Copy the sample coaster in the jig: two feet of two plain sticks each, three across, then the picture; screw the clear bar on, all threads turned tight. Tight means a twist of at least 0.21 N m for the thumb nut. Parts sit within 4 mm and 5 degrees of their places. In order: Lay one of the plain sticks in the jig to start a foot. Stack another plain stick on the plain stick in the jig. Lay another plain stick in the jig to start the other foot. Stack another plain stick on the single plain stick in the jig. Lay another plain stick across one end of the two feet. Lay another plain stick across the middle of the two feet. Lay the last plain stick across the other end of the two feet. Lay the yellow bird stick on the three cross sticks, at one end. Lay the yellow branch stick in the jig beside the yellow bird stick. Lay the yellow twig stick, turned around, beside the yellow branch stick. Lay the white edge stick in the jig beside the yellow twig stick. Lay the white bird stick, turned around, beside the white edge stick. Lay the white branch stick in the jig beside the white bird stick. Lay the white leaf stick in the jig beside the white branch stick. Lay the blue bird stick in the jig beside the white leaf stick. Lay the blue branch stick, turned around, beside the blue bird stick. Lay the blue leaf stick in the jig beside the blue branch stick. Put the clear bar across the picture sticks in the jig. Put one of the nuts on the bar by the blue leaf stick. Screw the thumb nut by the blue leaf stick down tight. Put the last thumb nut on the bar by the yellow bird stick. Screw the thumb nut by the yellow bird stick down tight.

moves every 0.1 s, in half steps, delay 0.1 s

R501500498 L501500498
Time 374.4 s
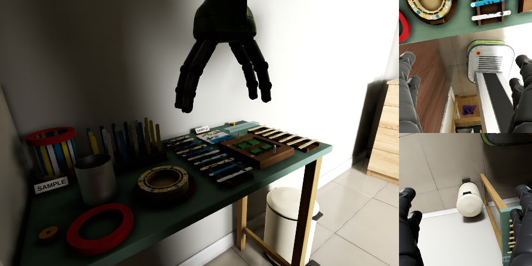C519 R658515382500600500408500461126t518426647i518574647m482574647r482426647e642474310 L508515337500600500592500539126t518574647i518426647m482426647r482574647e550472275

hold
Re500498500 Le498514503
hold
R499498497
hold
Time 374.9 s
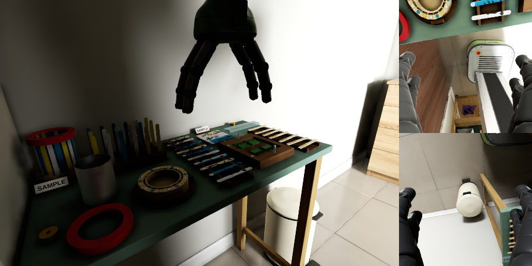C519 R659515382500600500408500461126t518426647i518574647m482574647r482426647e642474310 L508515337500600500592500539126t518574647i518426647m482426647r482574647e549474275

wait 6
L499498497
hold
hold
hold
B505500503
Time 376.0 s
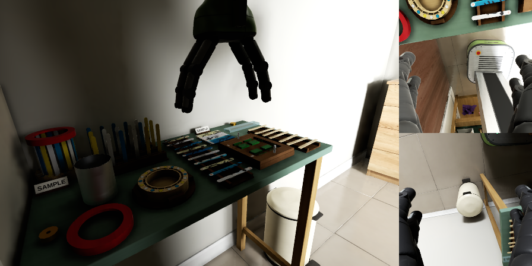C519 R658515382500600500408500461126t518426647i518574647m482574647r482426647e642474310 L508515337500600500592500539126t518574647i518426647m482426647r482574647e549473275

B515499509
B529497516
B540496522
B548496527
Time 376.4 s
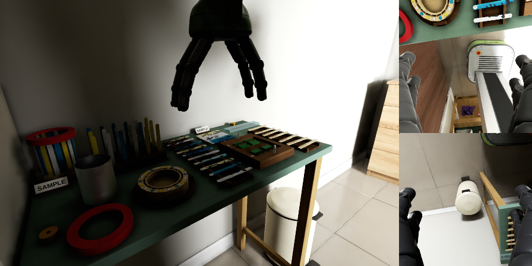C519 R655514387500600501409500459126t518426647i518574647m482574647r482426647e639474316 L506514338499600501591500541126t518574647i518426647m482426647r482574647e548473279

B553497530
B554496530
B550496528
B542497524
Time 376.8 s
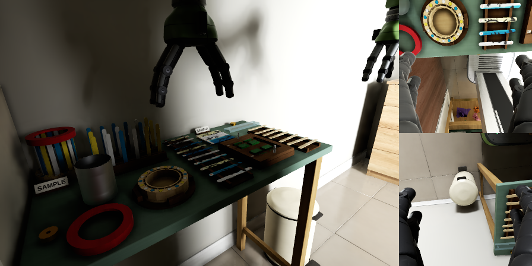C519 R638516413500600500412500452126t518426647i518574647m482574647r482426647e628474339 L493515352500600500587500548126t518574647i518426647m482426647r482574647e540473294

L504496491 B532498518
B520499511
hold
hold
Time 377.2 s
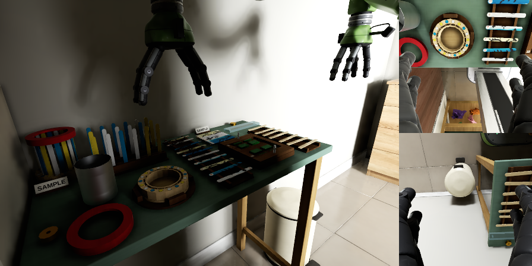C519 R625515428500600500415500447126t518426647i518574647m482574647r482426647e620474353 L484515359500600500585500553126t518574647i518426647m482426647r482574647e535473304

hold
hold
hold
hold
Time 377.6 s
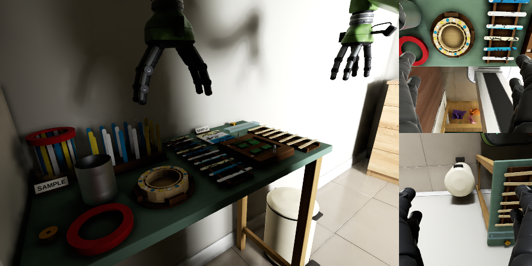C519 R626515426500600500415500447126t518426647i518574647m482574647r482426647e620474353 L485515358500600500585500553126t518574647i518426647m482426647r482574647e535473304

hold
hold
hold
hold
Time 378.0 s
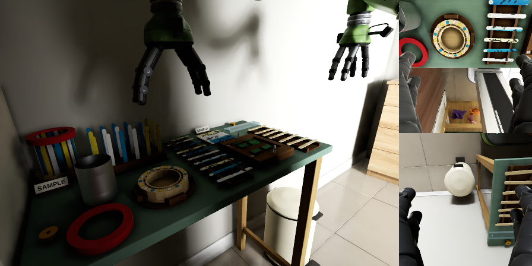C519 R625515428500600500415500447126t518426647i518574647m482574647r482426647e620474354 L484515359500600500585500553126t518574647i518426647m482426647r482574647e534473304

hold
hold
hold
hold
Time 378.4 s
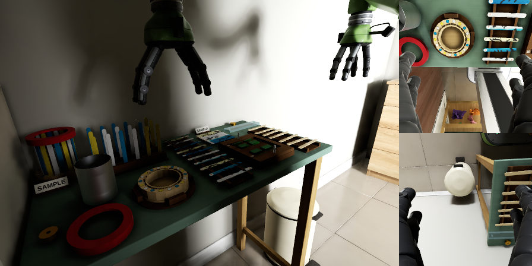C519 R625515427500600500415500447126t518426647i518574647m482574647r482426647e620474354 L484515359500600500585500553126t518574647i518426647m482426647r482574647e534473304

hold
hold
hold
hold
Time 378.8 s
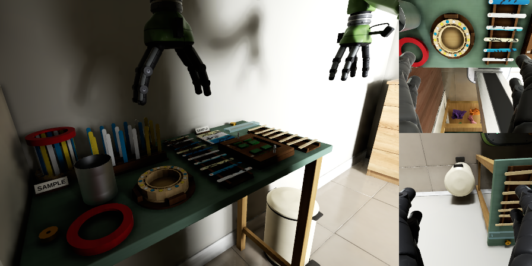C519 R625515428500600500415500447126t518426647i518574647m482574647r482426647e620474354 L484515359500600500585500553126t518574647i518426647m482426647r482574647e534473304

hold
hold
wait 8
R480498501500508500500t500504500i500496500m500496500r500504500 L499494516500498500500
R458496505500516500500t500509500i500491500m500491500r500509500e501504503 L497490537500494500500e481480524
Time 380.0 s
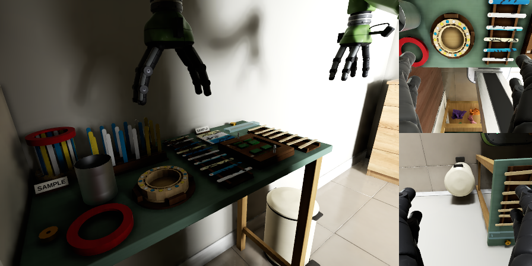C519 R625515427500600500415500447126t518426647i518574647m482574647r482426647e620474354 L484515359500600500585500553126t518574647i518426647m482426647r482574647e534473304

R431494509500526500500t500512500i500489500m500489500r500512500 L493482563500490500500
R410494511500532500500t500510500i500489500m500489500r500511500 L493478582500486500500
R396496514500538500500t500508500i500489500m500489500r500511500 L491476595502484501500
R391494515499540502500t500506500i500489500m500489500r500511500 L490474600502484501500
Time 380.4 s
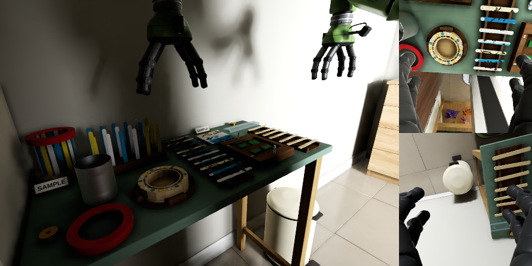C519 R609514429501600500406501465106t518439647i518561647m482561647r482440647e620475356 L483512373500600499580501560126t518574647i518426647m482426647r482574647e529469312

R389492514501542503500t500505500i500489500m500489500r500511500 L489472601503484499500
R390492512501542503500t500506500i500489500m500489500r500511500 L489470601503484499500
R391492508501544503500t500507500i500489497m500489497r500511496 L490470600502482501500
R395494501501550503500t500508500i500489492m500489492r500511492 L491472598502482501500
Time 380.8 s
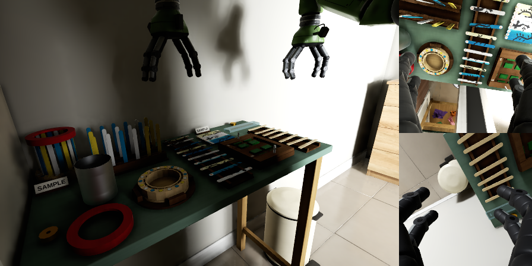C519 R586513433501600500400501494085t518446647i518548647m482548647r482452647e616477365 L480506395500600499572500569126t518574647i518426647m482426647r482574647e520462328

R423502479501558503500t500508500i500488487m500488487r500512487 L491474591502484501500
R461510451501566503500t500508496i500489486m500489486r500511487 L493478578502488501500
R506518424499568502500t500509493i500489491m500489491r500511491 L496482555503492499500
R536524408499566502500t500509489i500490495m500490495r500510495 L499488533504494501500e491468528
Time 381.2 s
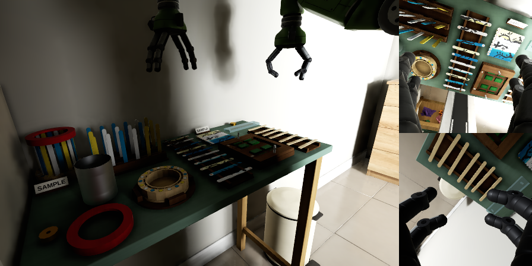C519 R573514429500600500405500530063t518455646i518534635m482534635r482466635e612479368 L479502411500600499565501576126t518574647i518426647m482426647r482574647e514453344

R553526401500564500500t500511487i500490499m500490499r500509499 L501492513
R556530407500562500500t500511490i500488499m500488499r500512499
R546542425500550500500t500509494i500489500m500489500r500511500
R532556447497536501500t500506498i500495500m500495500r500505500 L498502499500500500500
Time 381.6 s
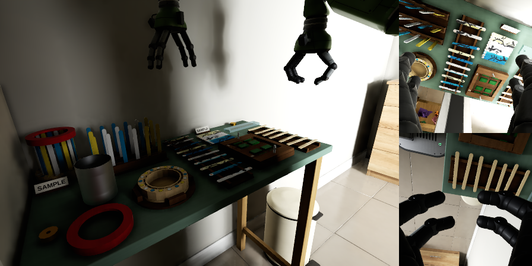C519 R583520408500600501432499573034t518470631i518520631m482520631r482480631e623485351 L479500416500600500563500577126t518574647i518426647m482426647r482574647e513449348

R516552472497520501500t500505500i500496500m500496500r500504500
R507540490t500505500
R502522497t500507500
Rt500507500
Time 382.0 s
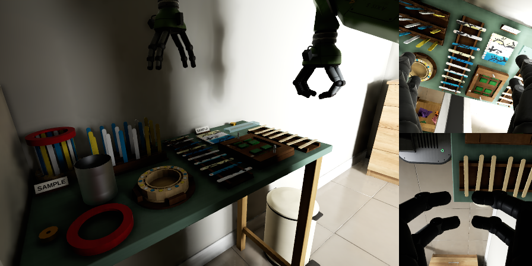C519 R586530403499600500441500581022t518477631i518515631m482515631r482485631e628490343 L478501416500600500563500577126t518574647i518426647m482426647r482574647e513449348

Rt500506500
Rt500501500i500499500m500499500r500501500
Rt500503498i500494497m500494497r500506497
Rt500502500i500500501m500500501r500500501
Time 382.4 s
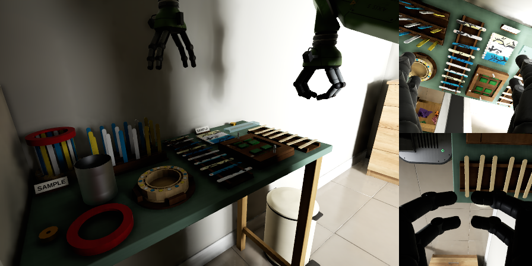C519 R586530403499600500441500581016t518483631i518515631m482515631r482486631e629490342 L478501416500600500563500577126t518574647i518426647m482426647r482574647e513449348

R500502500t500504499i500496498m500496498r500504498 L501502498
R500512500t500501501i500503501m500503501r500497501e499514502 L501512498e499512502
R501526498e499528502 L501526498e499528502
R501540498t500500501e500540500 L502540497e499540502
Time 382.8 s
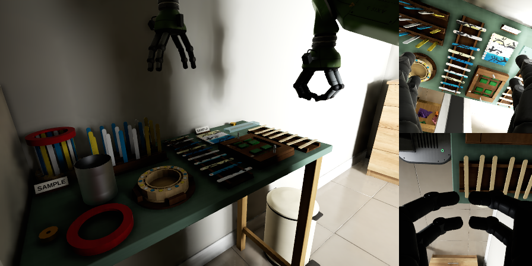C519 R586532403499600500441500581010t518486630i518512630m482512630r482488630e629490343 L478503416500600500563500577126t518574647i518426647m482426647r482574647e513450348

R501550498e501544498 L501548498e499546502
R501554498e501546498 L501554498e499548502
R501548498e500546500 L501548498e499546502
R501542498e499546502 L501542498e499544502
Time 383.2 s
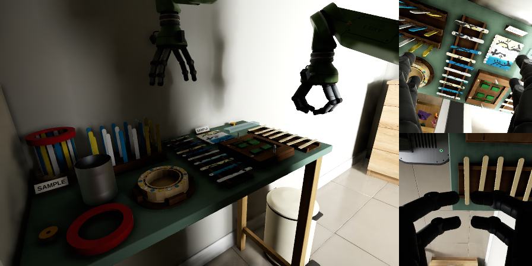C519 R586541403499600500441500581013t518486631i518514630m482514630r482486630e629499342 L478512416500600500563500577126t518574647i518426647m482426647r482574647e513459348

R501544498e499546502 L501542498e499546502
R501544498e499546502 L501542498e499546502
R499544497e499546502 L501542498e499544502
R501544498e499546502 L501544498e499544502
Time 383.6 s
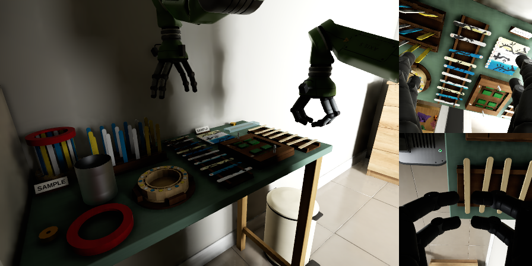C519 R586552403499600500441500581013t518486631i518514630m482514630r482486630e629509342 L478522416500600500563500577126t518574647i518426647m482426647r482574647e513469348

R501544498e499546502 L501544498e499546502
R501542498e499546502 L501542496e499546502
R501536498e498546503 L499534497e499540502
R501524498e498536503 L501524498e499530502
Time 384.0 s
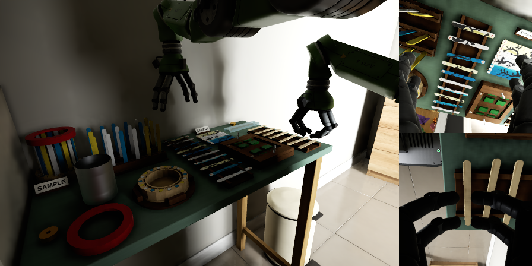C519 R586561403499600500441500581013t518486631i518514630m482514630r482486630e629518342 L478531416500600500563500577126t518574647i518426647m482426647r482574647e513478348

hold
hold
hold
hold
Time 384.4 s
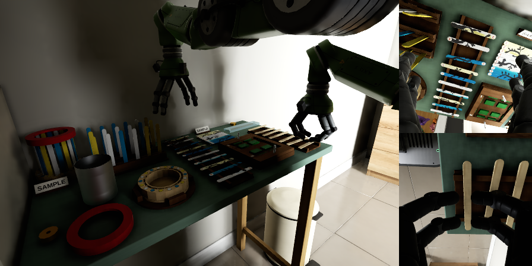C519 R586563403499600500441500581013t518486631i518514630m482514630r482486630e628523343 L479533416500600500563500577126t518574647i518426647m482426647r482574647e513482348

hold
R498506499
R497514501501500498500
R499516502
R499516502
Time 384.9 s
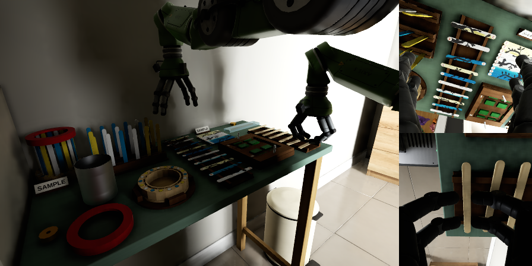C519 R585565403500600500441500581013t518486631i518514630m482514630r482486630e629523343 L478534416500600500563500577126t518574647i518426647m482426647r482574647e513482348

R499514502
R500512500
R500506500
hold
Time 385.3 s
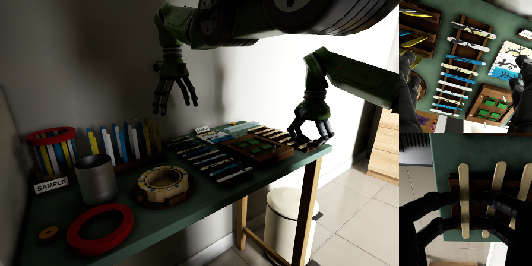C519 R585568404500600500441500581013t518486631i518514630m482514630r482486630e629523343 L479534416500600500563500577126t518574647i518426647m482426647r482574647e513482348

hold
Rt500504500i500498501m500498501r500502501
Rt500506500i500496501m500496501r500504501
Ri500495500m500495500r500505500
Rt500504500i500495500m500495500r500505500
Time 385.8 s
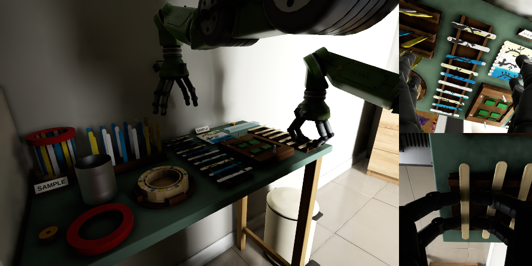C519 R585568404500600500441500581008t518489631i518513631m482513631r482487631e629523343 L479534416500600500563500577126t518574647i518426647m482426647r482574647e513482348

Rt500499499i500498499m500499499r500501499
Rt500501498i500495497m500496498r500504498
R501500498t500503497i500494496m500495496r500505496
R501484498m500495497r500505497
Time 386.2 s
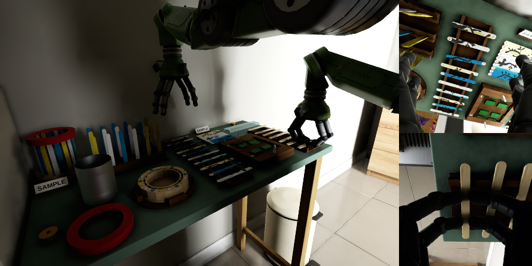C519 R585568404500600500441500581006t518489630i518511631m482511631r482489631e629523343 L479534416500600500563500577126t518574647i518426647m482426647r482574647e513482348

R501464498
R492442497501502498500
R480436491
R452450482500502500500
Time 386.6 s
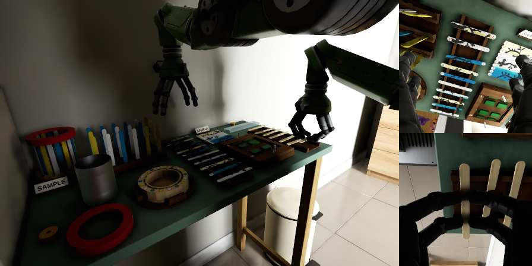C519 R585563404500600500441500581006t518489630i518511631m482511630r482489631e628523344 L478534416500600500563500577126t518574647i518426647m482426647r482574647e513482348

R429474473
R412490469500504500500
R404496466
R401498464499504502500
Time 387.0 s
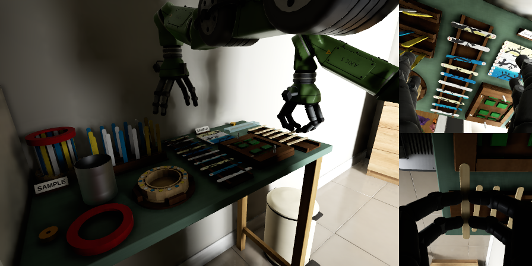C519 R571554399501600501443500582006t518490630i518511631m482511630r482489631e624520351 L479534416500600500563500577126t518574647i518426647m482426647r482574647e513482348

R406498465499504502500
R417500470499504502500
R432506475
R456514482499502502500
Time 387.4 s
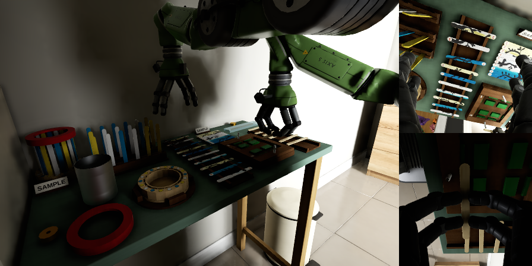C519 R552554393501600501445500584006t518490630i518511631m482511630r482489631e614519358 L478534416500600500563500577126t518574647i518426647m482426647r482574647e513482348

R480520491
R495514497
R500504500501500503500
hold
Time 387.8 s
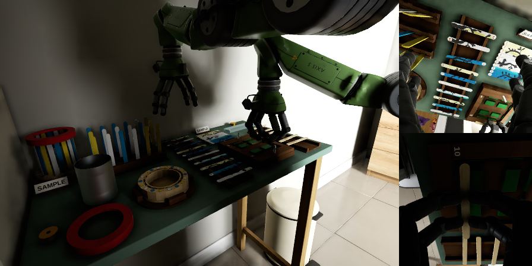C519 R546557391501600500446501584006t518490630i518511631m482511630r482489631e611521359 L478534416500600500563500577126t518574647i518426647m482426647r482574647e513482348

hold
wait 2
R504498498
hold
hold
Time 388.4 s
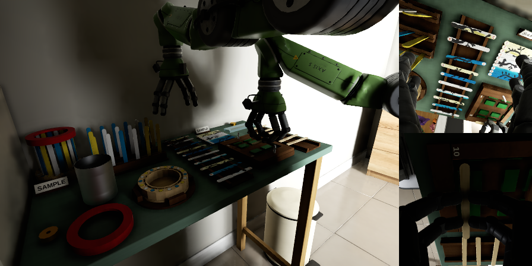C519 R546558391500600500446500584006t518490630i518511631m482511630r482489631e611521359 L478534416500600500563500577126t518574647i518426647m482426647r482574647e513482348

hold
R501514498500498500500
R502528497
R501530496500498500500
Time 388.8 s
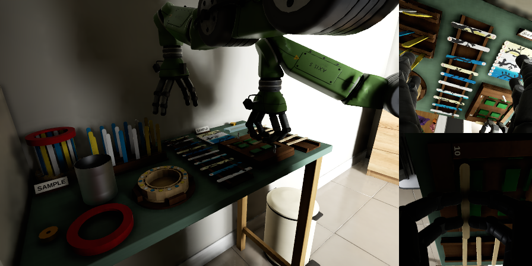C519 R546558391500600500446500584006t518490630i518511631m482511630r482489631e611522359 L478534416500600500563500577126t518574647i518426647m482426647r482574647e513482348

R501524496500498500500
R501518498
R503514499t500502499i500497498m500496498r500504498
R504508498t500501499i500499499m500499499r500501499
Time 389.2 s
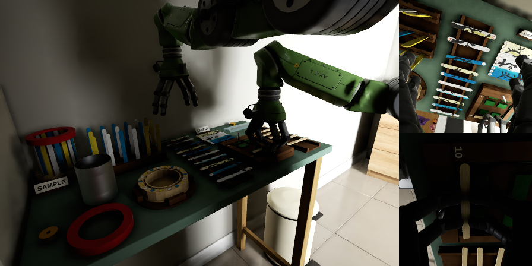C519 R546564390501600500445500583006t518490630i518511631m482511630r482489631e613523358 L478534416500600500563500577126t518574647i518426647m482426647r482574647e513482348

R501500498t500499500i500501500m500501500r500499500
R501480498t500498500r500498500
R503458499t500497500i500503500m500502500r500497500
R509442504t500497500m500503500r500497500
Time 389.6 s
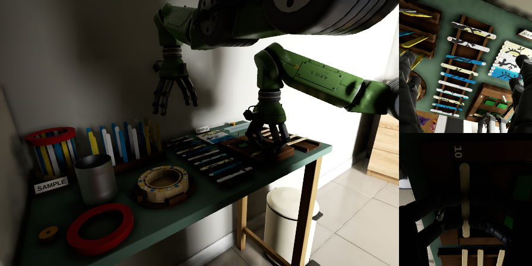C519 R546564390501600500445500583007t518489630i518512630m482511630r482489631e613523358 L478534416500600500563500577126t518574647i518426647m482426647r482574647e513482348

R519442511
R544462525
R568486539500502500500
R585502549500504500500
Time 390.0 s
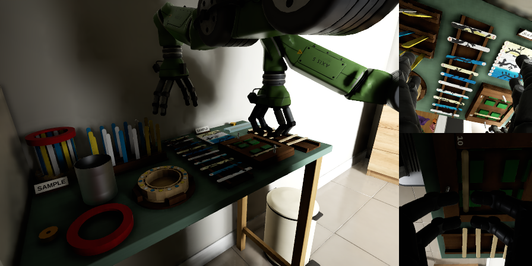C519 R551553393500600500445500583012t518486630i518514630m482514630r482486631e614519358 L478534416500600500563500577126t518574647i518426647m482426647r482574647e513482348

R594506554500504500500
R597508556501504498500
R591512555501506498500
R571532541
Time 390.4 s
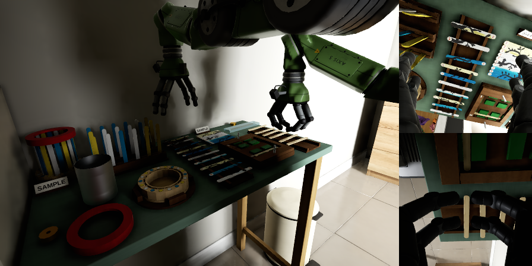C519 R569554404499600500447500585012t518486630i518514630m482514630r482486631e621519354 L479534416500600500563500577126t518574647i518426647m482426647r482574647e513482348

R549548528
R526550515
R509538504
R501520498
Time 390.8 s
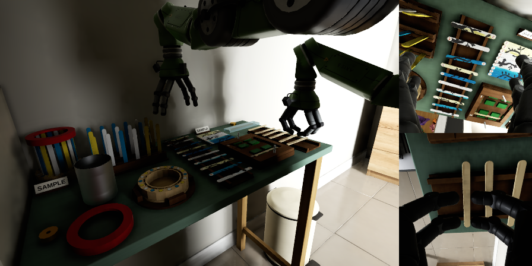C519 R580562410500600499448500586012t518486630i518514630m482514630r482486631e623522350 L479534416500600500563500577126t518574647i518426647m482426647r482574647e513482348

hold
hold
hold
hold
R500506500
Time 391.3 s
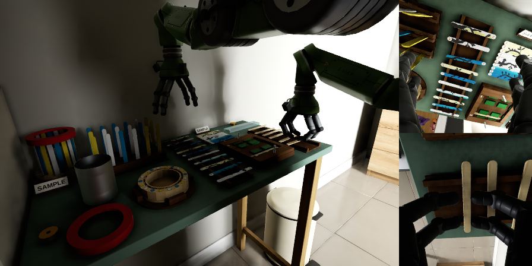C519 R580565410500600500448500586012t518486630i518514630m482514630r482486631e624522350 L479534416500600500563500577126t518574647i518426647m482426647r482574647e513482348

R499512502
R499514502
R500512500
hold
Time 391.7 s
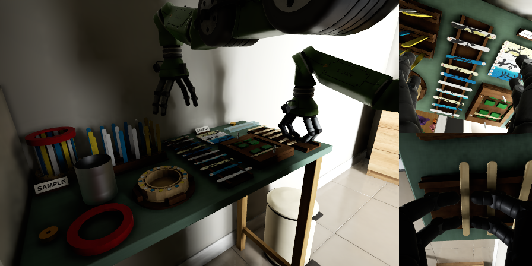C519 R580567411500600500448500586012t518486630i518514630m482514630r482486631e623523350 L478534416500600500563500577126t518574647i518426647m482426647r482574647e513482348

R501502498
hold
Rt500506500i500495500m500495500r500505500
hold
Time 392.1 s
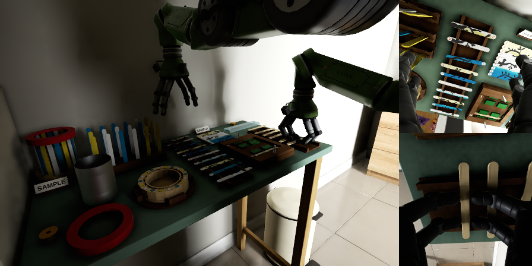C519 R580568411500600500448500586012t518486630i518514630m482514630r482486631e624523350 L479534416500600500563500577126t518574647i518426647m482426647r482574647e513482348

Ri500495500m500495500r500505500
Rt500499500i500499500m500499500r500501500
Rt500501499i500496498m500497498r500503498
Rt500502498i500494497m500495497r500505497
